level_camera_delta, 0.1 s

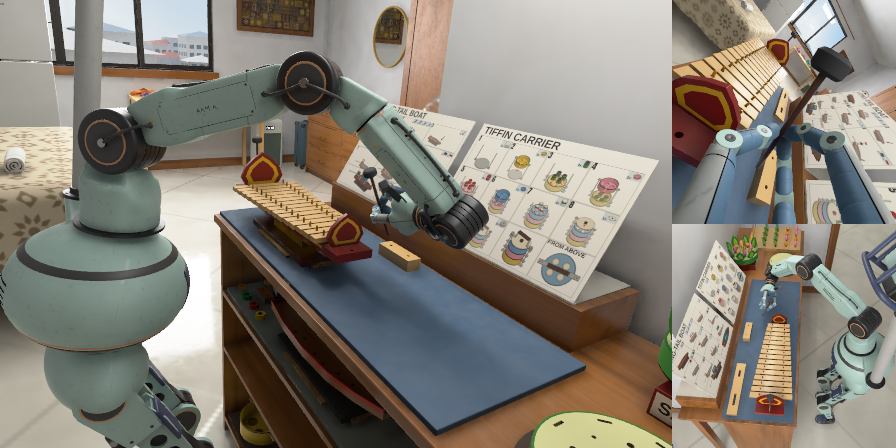R 126 315 996, -43 21 88, 81 -34 48, 5, tips 0 -14 146, 8 4 144, -8 5 144. Base. Camera 501, 2 34 94, 100 -7 0

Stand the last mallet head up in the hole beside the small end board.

R499496494500507507495t500507497i500495498m500495499 B500500500
